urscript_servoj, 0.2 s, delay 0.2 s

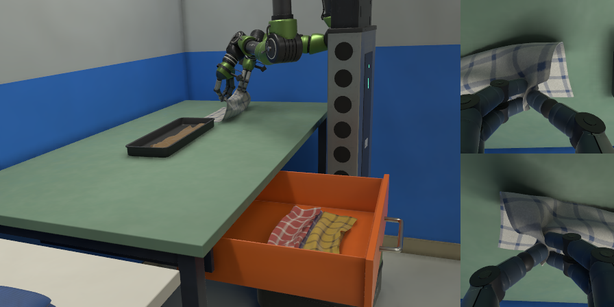R joints -14 -17 114 -34 -72 -94, 435 -174 904, 27 19 -94, -48 87 4, 0, tips 0 2 142, 12 15 146, -12 15 145. L joints -39 -11 109 -42 -96 -64, 408 66 904, 31 -13 -94, 26 96 -5, 0, tips 0 -2 142, 12 -18 145, -12 -18 146. Torso joints 743. Base. Camera -527 1688 1204, 47 -84 -28, -88 -47 -5
servoj([-0.2462, -0.3046, 1.9896, -0.5886, -1.2512, -1.6353]) # right
rq_move(255) # right
set_thumb([0.000, 0.002, 0.142]) # right
set_index([0.012, 0.015, 0.146]) # right
set_middle([-0.012, 0.015, 0.145]) # right
servoj([-0.6797, -0.1958, 1.8982, -0.7248, -1.6816, -1.1126]) # left
rq_move(255) # left
set_thumb([0.000, -0.002, 0.142]) # left
set_index([0.012, -0.018, 0.145]) # left
set_middle([-0.012, -0.018, 0.146]) # left
set_torso([0.743])
set_base([0.000, 0.000, 0.0000])

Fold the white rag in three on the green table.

servoj([-0.2494, -0.3422, 1.9626, -0.5796, -1.2440, -1.6287]) # right
set_thumb([0.000, 0.015, 0.134]) # right
set_index([0.012, 0.003, 0.141]) # right
set_middle([-0.012, 0.003, 0.141]) # right
servoj([-0.7116, -0.2263, 1.8689, -0.6822, -1.6821, -1.0763]) # left
set_thumb([0.000, -0.014, 0.135]) # left
set_index([0.012, -0.005, 0.141]) # left
set_middle([-0.012, -0.006, 0.140]) # left
set_base([0.000, 0.000, -0.0001])
